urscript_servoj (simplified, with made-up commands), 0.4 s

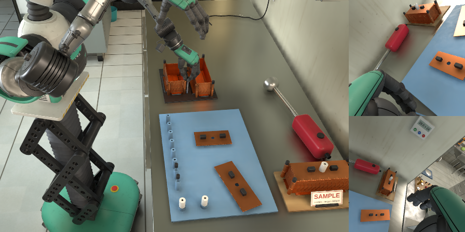R joints 123 34 -73 83 -96 103 -132, 480 -130 577, 0 0 -100, 100 0 0, 96, tips 15 -12 123, 21 106 124, 4 106 125, -13 107 122, -28 104 102. L joints 87 65 -93 122 54 -63 58, 468 185 193, 0 0 -100, -99 14 0, 3, tips 16 -36 124, 23 -52 125, 7 -57 126, -10 -43 56, -22 -41 51. Torso joints 384. Base. Camera 596 -900 990, -12 72 -68, 98 18 1
right: servoj([2.1438, 0.5984, -1.2782, 1.4505, -1.6736, 1.8025, -2.3106])
right: rq_move(0)
right: set_thumb([0.015, -0.012, 0.123])
right: set_index([0.021, 0.106, 0.124])
right: set_middle([0.004, 0.106, 0.125])
right: set_ring([-0.013, 0.107, 0.122])
right: set_little([-0.028, 0.104, 0.102])
left: servoj([1.5123, 1.1360, -1.6150, 2.1294, 0.9479, -1.0931, 1.0090])
left: rq_move(246)
left: set_thumb([0.016, -0.036, 0.124])
left: set_index([0.023, -0.052, 0.125])
left: set_middle([0.007, -0.057, 0.126])
left: set_ring([-0.010, -0.043, 0.056])
left: set_little([-0.022, -0.041, 0.051])
set_torso([0.384])
set_base([0.000, 0.000, 0.0000])

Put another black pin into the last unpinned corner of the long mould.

right: servoj([2.1447, 0.5975, -1.2783, 1.4479, -1.6740, 1.8030, -2.3128])
left: servoj([1.4785, 1.3850, -1.5913, 2.0565, 1.1395, -0.9144, 0.6181])
left: rq_move(255)
left: set_thumb([0.016, -0.049, 0.120])
left: set_index([0.022, -0.049, 0.123])
left: set_middle([0.006, -0.047, 0.121])
left: set_little([-0.021, -0.041, 0.051])
set_base([0.000, 0.000, 0.0001])
